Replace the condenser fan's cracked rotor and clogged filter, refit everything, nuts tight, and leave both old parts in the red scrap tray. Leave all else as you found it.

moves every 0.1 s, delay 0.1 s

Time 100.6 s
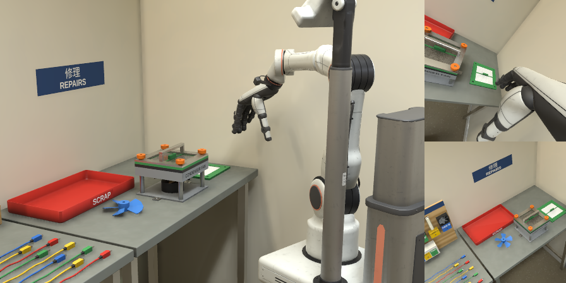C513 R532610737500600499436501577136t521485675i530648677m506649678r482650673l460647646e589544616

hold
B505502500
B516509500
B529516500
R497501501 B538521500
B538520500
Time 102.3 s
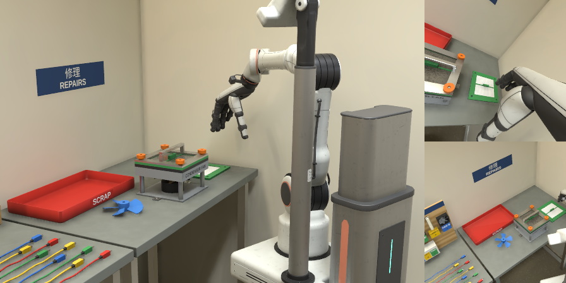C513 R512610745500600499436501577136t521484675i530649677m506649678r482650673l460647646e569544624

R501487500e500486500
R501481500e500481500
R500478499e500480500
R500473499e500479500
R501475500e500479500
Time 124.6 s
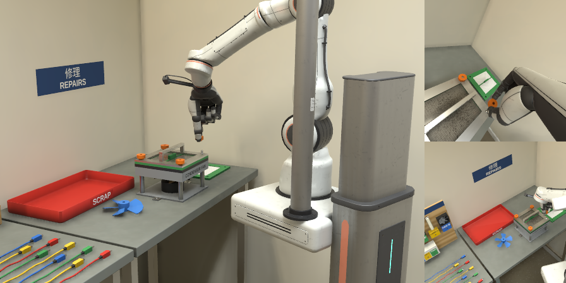C513 R484608723500600500511500599009t520545676i522588678m509563593r486558582l470558574e564499637

R467500536500506500500t504524492m500501497r500502498l500501498
R465505538501506500500
R464509538501506500500
R466513535501506501500m500501499r499502499
R468518534501506501500
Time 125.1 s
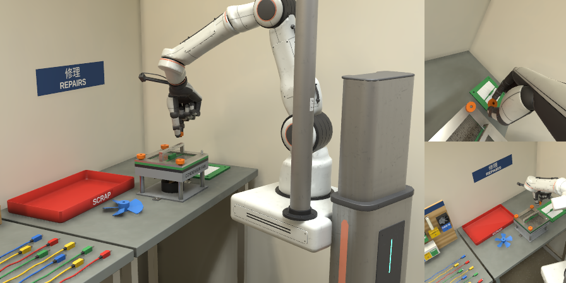C513 R465610743501600499521501598009t521545676i522588678m509564589r486560580l469559572e542503652

R470524532501506501500
R472530531501506501500
R473534529502506501500
R475534527502506501500
R476536526502506501500
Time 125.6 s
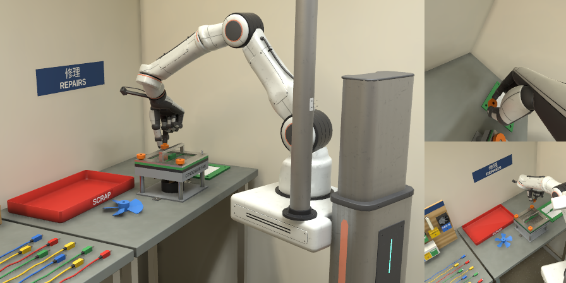C513 R447628761501600499534501594010t521545676i522588678m509564589r485561579l469559572e517521672

R478539524501506501500
R482539519501506501500
R487535514501505501500
R493526508502503501500
R499518503502502501500
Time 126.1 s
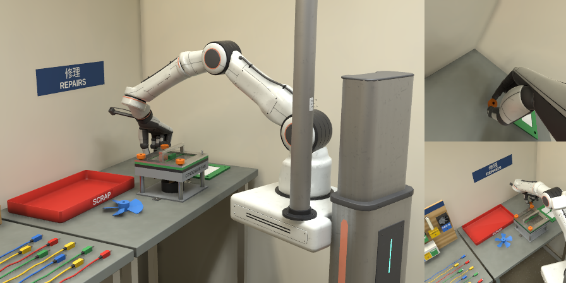C513 R438648770501600499543500590010t521545676i522588678m509564589r485561579l469559572e504541681

R501511500501502501500
R501508499
hold
R501501500500500501500
hold
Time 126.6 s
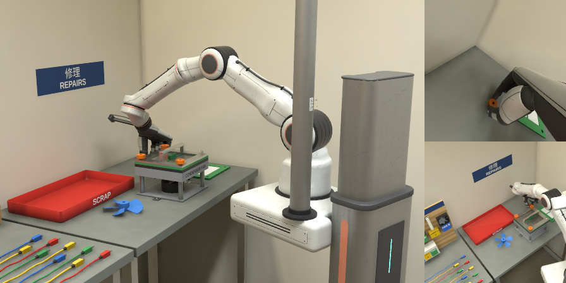C513 R438652770501600500544500590010t521545676i522588678m509564589r485561579l469559572e503543682

hold
hold
hold
R502498499
hold
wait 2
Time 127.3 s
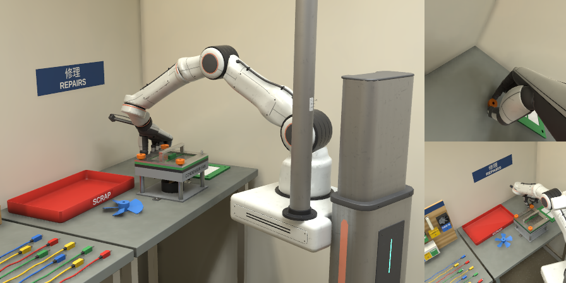C513 R438652770500600500544500590010t521545676i522588678m509564589r485561579l469559572e503542682

R501500500
hold
R501500500
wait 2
Rt502512497i502488497
R502498499t501500500i500499500
Rt500499500i500501500
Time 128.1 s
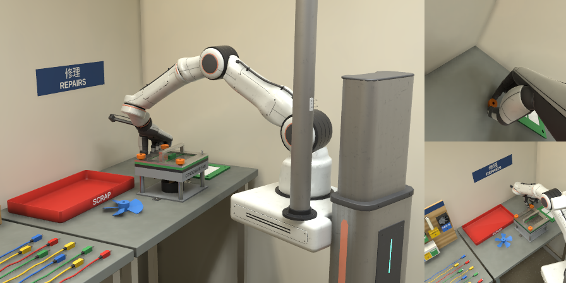C513 R438652770500600500544500590010t521545676i522589678m509564589r485561579l469559572e503542682

Rt500499500i500501500
Rt500499500i500502500
R501498500t500498500i500502500
R501497500t500491500i500509500m500498506r500498505l501498505
R501495500t500486500i500513500m500499506l500498505
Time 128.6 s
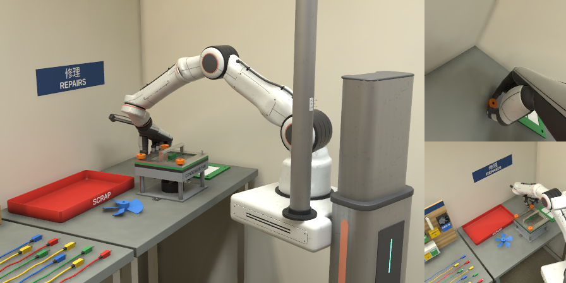C513 R438652770500600500544500590015t521542677i522592678m509564589r485561579l469559572e503542682

R502487498t500485500i499513500m500498511r500497510l501497508
R503477495m499499510l501499505
R506468487i500503500m499500508r500500505l501500504
R509464478m500500505r500500503l501500502
R512462471m500500503r500500503l500500502
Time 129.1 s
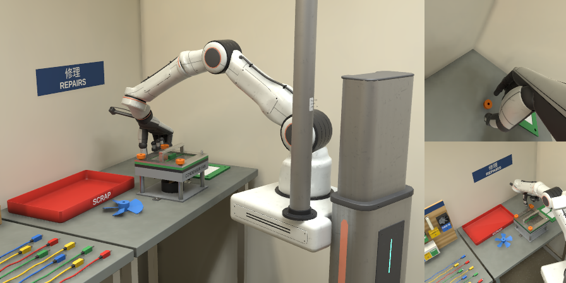C513 R439641766500600500544500590037t521526677i521607678m509562603r485558590l469556581e508533677

R514464467l500500502
R515466465r500499502l501500502
R514466464
R514467464l501499501
R515468464
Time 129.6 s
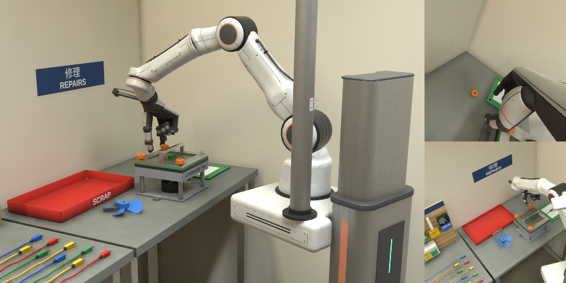C513 R446624750499600501544499590038t521525677i521607678m509562605r486557594l470556584e517519666

R514474468
R512482473
R508496481
R505507487
R503512494
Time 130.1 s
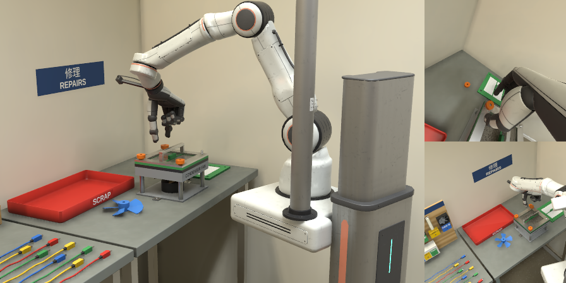C513 R452613735499600501544499590038t521525677i521607678m509562605r486557594l470555584e527510657

R502512498
R502511500
R501509499
R500505496
R497501494
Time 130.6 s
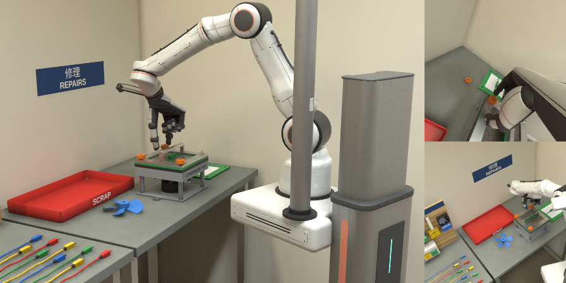C513 R452619733500600500544500590038t521525677i521607678m509562605r486557594l470555584e525510657

R490499495
R484499497i500497499
R482500492i500494499
R486500486i500492499
R494500480
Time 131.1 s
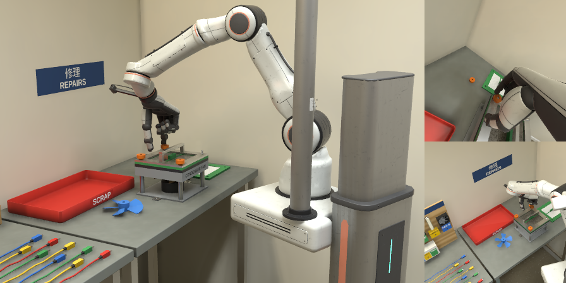C513 R445619731500600500544499590041t521525677i521613678m509562605r486557594l470555584e521513657

R504500478i500491499
R514500481i499494499
R519500489i500499500
R520499498i500502501
R519499506i500503501
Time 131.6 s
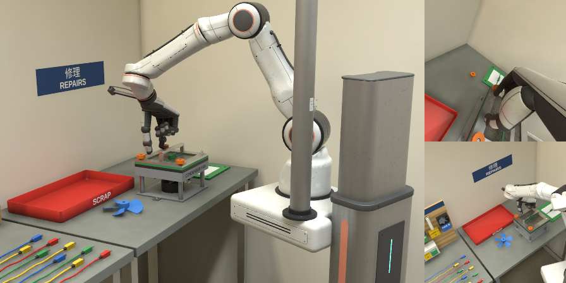C513 R449620722500600501544500590036t521525677i521604677m509562605r486557594l470555584e526509653

R515499514i500503501
R508498519i500504500
R498499520i500507500
R489499518i500507500
R482499512
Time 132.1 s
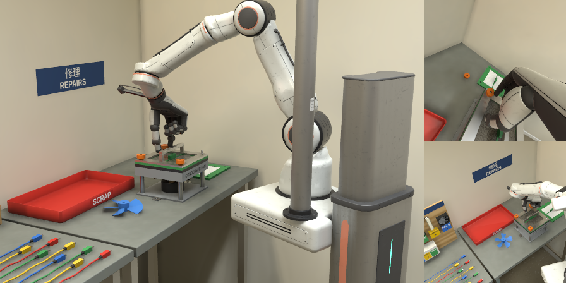C513 R454619729500600500545500589038t521525677i520607678m509562605r486557594l470555584e527509655

R480500503
R481500493i501496501
R485500486i501494500
R493500480i501491500
R502500478i501489500
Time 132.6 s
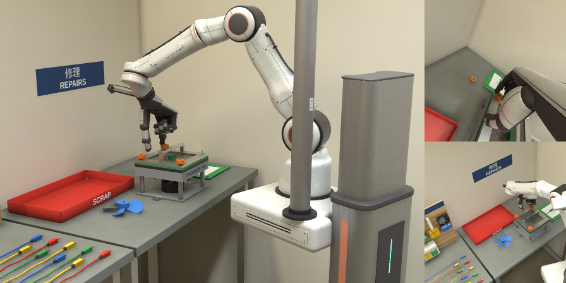C513 R445619730500600500544499590042t521525677i521615679m509562605r486557594l470555584e521513657

R513501481i499490499
R520501487
R521499497i499501500
R519498506i499503500
R514499514i499503500
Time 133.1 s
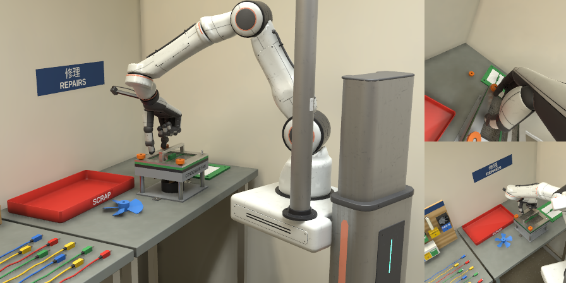C513 R451619722500600501544500590036t521525677i522604678m509562605r486557594l470555584e526509653

R507499519i500504500
R498499520i500506501
R491499518i500507501
R490500512i501503501
Ri502500500
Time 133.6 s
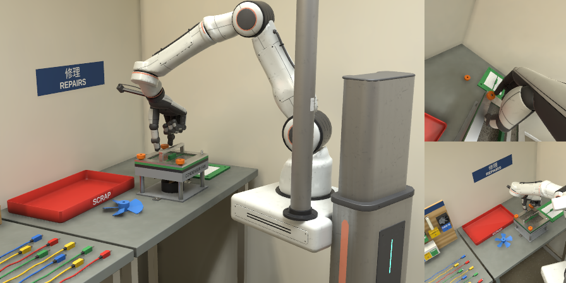C513 R452619731500600500545500589039t521525677i520611678m509562605r486557594l470555584e525510657

Ri502498500
Ri501496500
R499499499i500495500
R491499499i500494500
R483499499i500493499
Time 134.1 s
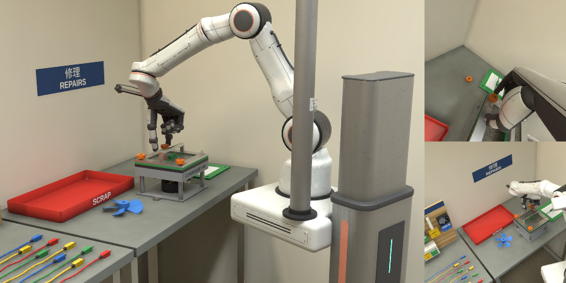C513 R451619732500600500545500589040t521525677i521612679m509562605r486557594l470555584e524511657

R481499493i501491499
R485499485i501490499
R494499480i501491499
R504500479
R512499484i499502500
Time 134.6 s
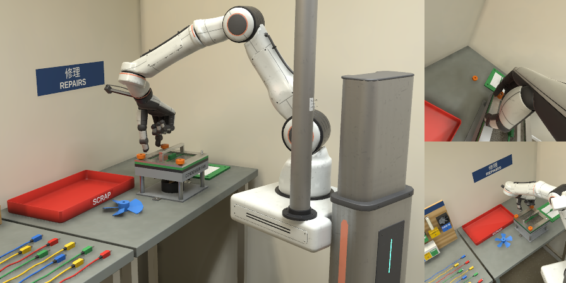C513 R444619726500600500544499590036t521525677i522603677m509562605r486557594l470555584e521512655

R518499489i499504501
R520499498
R520499506
R515499514i499503500
R509499520i499506500
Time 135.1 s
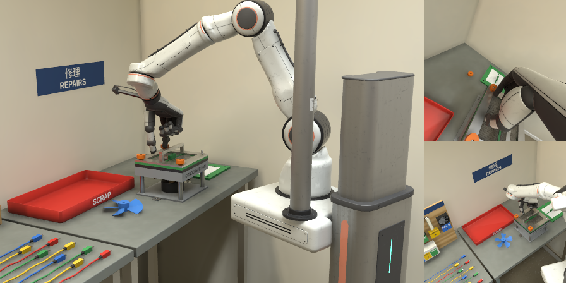C513 R452619723500600500544500590035t521525677i522602678m509562605r486557594l470555584e527509653

R498499521i500507500
R489498520i500509501
R481499513i502505501
R480501503
R481501493i502497500
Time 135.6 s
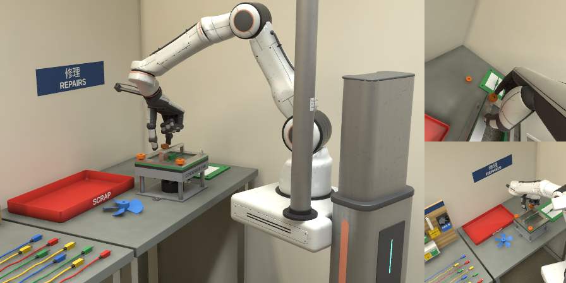C513 R449619732500600500545500589041t521525677i520614678m509562605r486557594l470555584e523512657

R485500486i501494500
R493500481i501492500
R503500479i500491499
R513500482i499492499
R519500488
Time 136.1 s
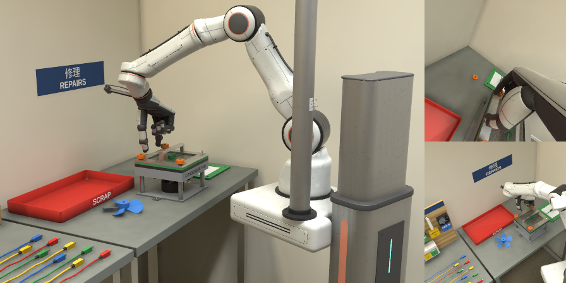C513 R444619725500600501544499590038t521525677i523608678m509562605r486557594l470555584e521512655

R520498498i499500500
R519499506i499502500
R515499514
R508499519i499506501
R498499521i500507501
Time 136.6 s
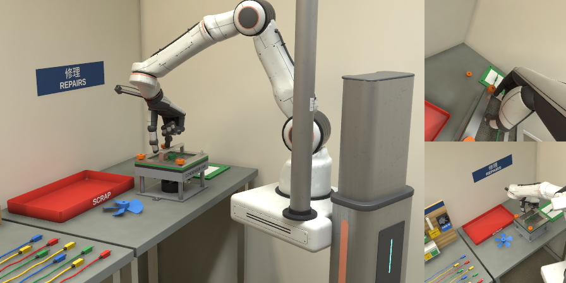C513 R453619724500600500544500590035t521525677i521602677m509562605r486557594l470555584e528508653

R489499519i501508501
R481499512
R479500503
R481500493i502496500
R485500486i501493500
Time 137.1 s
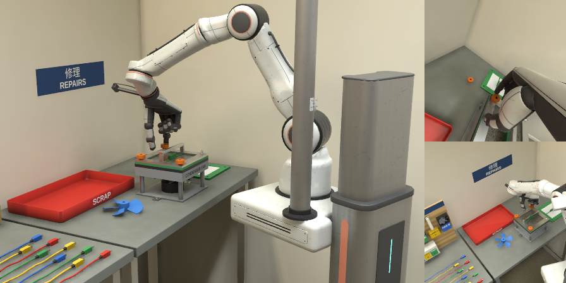C513 R448618732500600500545500589041t521525677i521614678m509562605r486557594l470555584e523512657

R494500481i501492500
R502500478i500491500
R512500482i499493500
R519500488
R520498498i499501500
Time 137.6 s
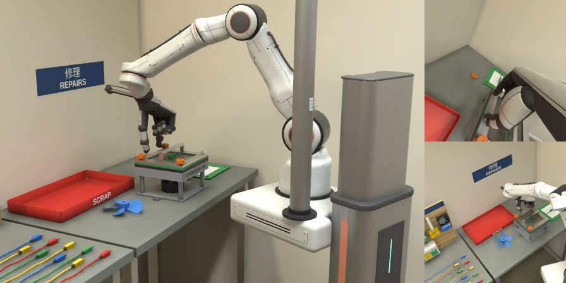C513 R446619723500600501544499590037t521525677i522605678m509562605r486557594l470555584e523511654

R519499506i499503500
R514499514
R508499519i499507500
R498499520i500508500
R489499519i501510500
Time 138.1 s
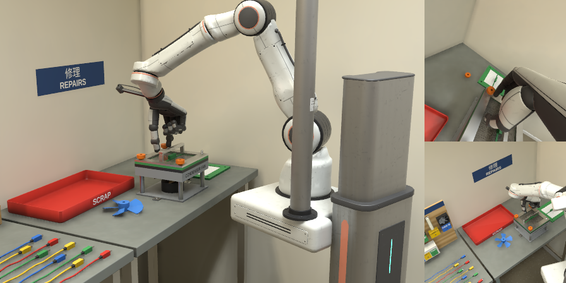C513 R454619726500600500545500589035t521525677i521601678m509562605r486557594l470555584e528509654

R480499514
R479500504i502499500
R481500493i501496501
R486499486i500495501
R494499481i500493500
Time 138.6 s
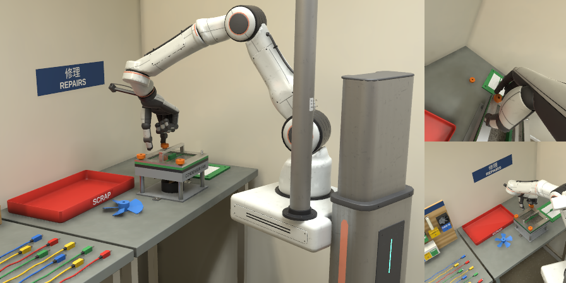C513 R445618730500600500544500590041t521525677i522614678m509562605r486557594l470555584e521513657

R503499479i500493500
R513500482
R519500488i499497499
R520499498i499500499
R520499506i499501500
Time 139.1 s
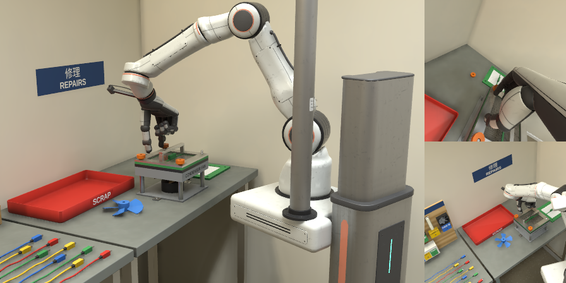C513 R449618722500600501544500590036t521525677i522604678m509562605r486557594l470555584e526509653

R515499514i499504501
R507498519
R497499521i500507501
R489499519i501507500
R481499512i502503500
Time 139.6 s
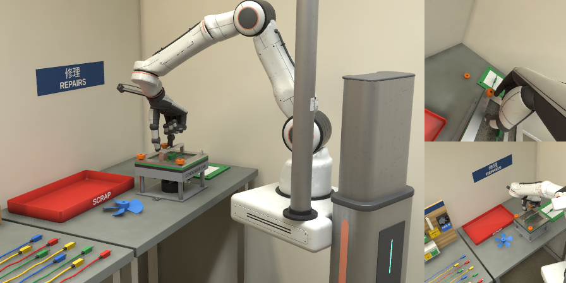C513 R453618730500600500545500589039t521525677i520610678m509562605r486557594l470555584e526510656

R480500504i502498500
R483500497i502495500
R488500495i501493500
R494499502i500494499
R500499510i500495499
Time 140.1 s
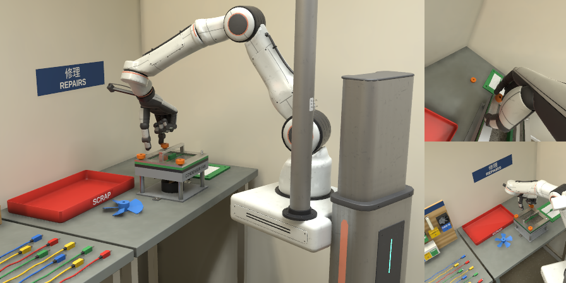C513 R445618731501600500544500590039t521525677i522610678m509562605r486557594l470555584e521513657

R512500512
R523501510i499500500
R523499506i499501501
R517499504
R509500501
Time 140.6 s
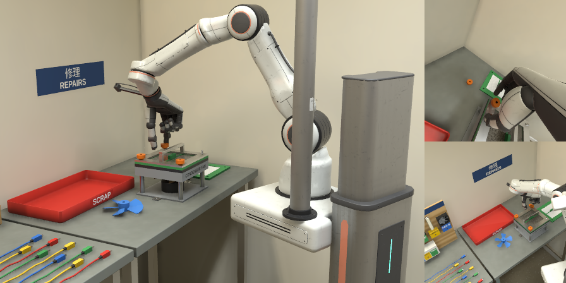C513 R452619736500600500544500590038t521525677i521607678m509562605r486557594l470555584e525511658

R504500500
hold
hold
Rt500506500i500494500
hold
Ri500493500
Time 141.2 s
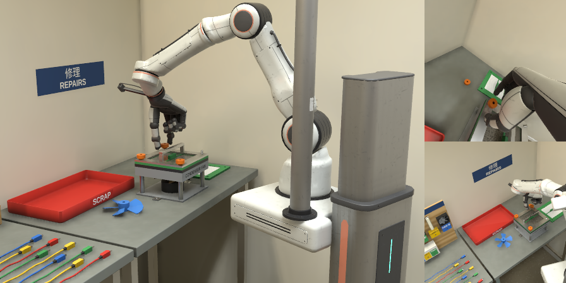C513 R453619736500600500544500590034t521528677i521605678m509562605r486557594l470555584e525511658

Rt500504500i500493500
Rt500504500i500493500
Rt501504500i500493499
Rt501504500i500493499
Rt500504500i500494500
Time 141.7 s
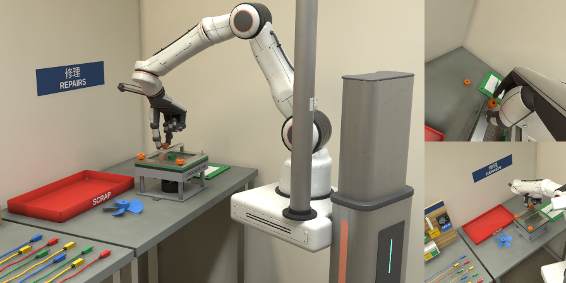C513 R453619736500600500544500590022t521535677i522595678m509562605r486557594l470555584e525511658

Rt500504500
Rt500505500i500501500
Rt500505500
Rt500505500
Rt499505500i499501500
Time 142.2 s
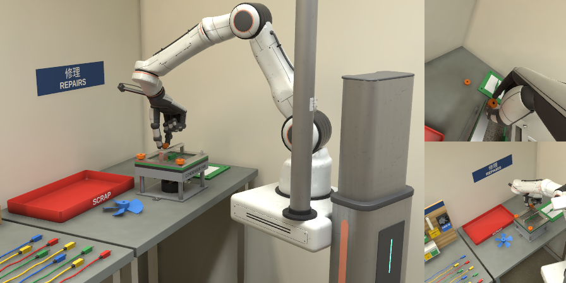C513 R453619736500600500544500590015t522541677i522593678m509562606r486557594l470555584e525511658

Rt499505500
Rt500505500
Rt500501500i500498500
Rt501509497i501490497m500500498r500501498l500500499
Rt502518494i503481494m500499495r500500496l501501496
Rt503524491i504475492r500500496
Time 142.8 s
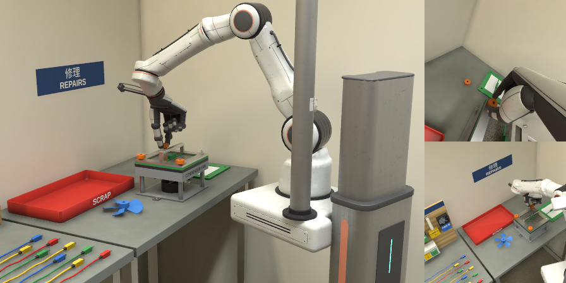C513 R453619736500600500544500590009t521547676i522591678m509562604r486557592l470556583e525511658

Ri503477493m500500495r500500496l501501496
R502498500500489500500t502523492m500500495r500500496l501501497
R502498501500470500500r500501496l501501497
R502498501501457500500m500500496r500501496l500501497
R502498500501453501500m500500496r500501496l500501497
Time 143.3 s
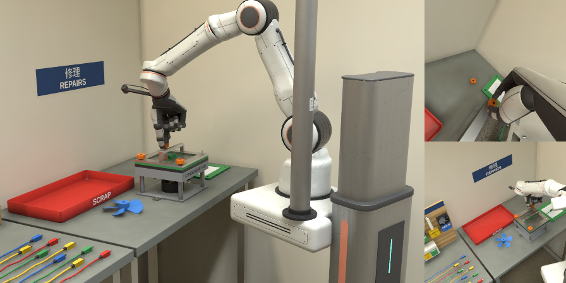C513 R453619736501600500508500600008t522547676i522590677m509561596r486558586l470557577e534506655

R501498500500457501500
R501498501500469501500m500500496r500501496l500501497
R501499501501478502500
R501499500501482502500m500501497r500501497l500501498
R501499501500483501500m500502498r499502498
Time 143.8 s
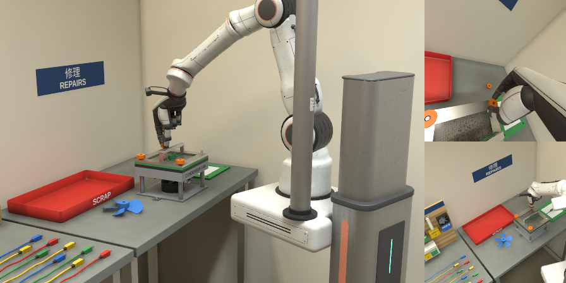C513 R453619736501600500452500588008t522547676i522590677m509562591r486559581l469559573e544503653

R500499501500483501500
R500498501500483501500
R499498501500485501500
R499498501500486501500
R499496501500486501500
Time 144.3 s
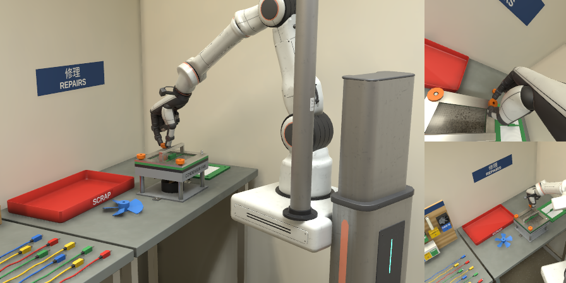C513 R454619736501600500431500572009t522546676i522590677m509564589r485560580l469559573e545502654

R499495501500486501500
R499494501500485501500
R498492500499485501500
R498486501500490501500
R497479502500501501500
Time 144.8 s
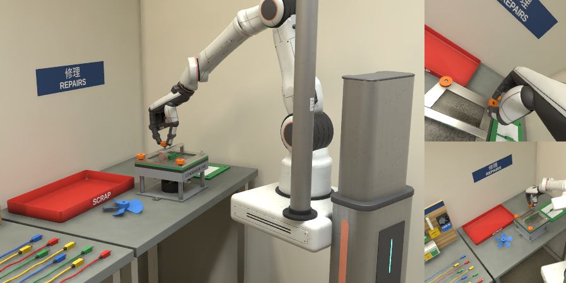C513 R453616737501600501414500550009t522546676i522590677m509564589r485560580l469559573e547503656

R496482505499508501500
R492490511499510501500
R487502518500512500500
R483513523500515500500
R481519525500517500500
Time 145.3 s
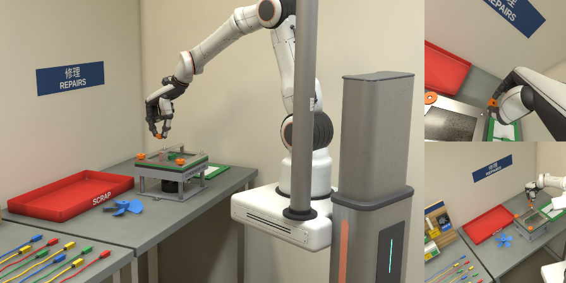C513 R448612743500600500424500565009t522546676i522590677m509564589r485560580l469559573e544503657

R481520526501517500500
R480520526502517500500
R481521526502518500500
R481521526502518501500
R481521527502517501500
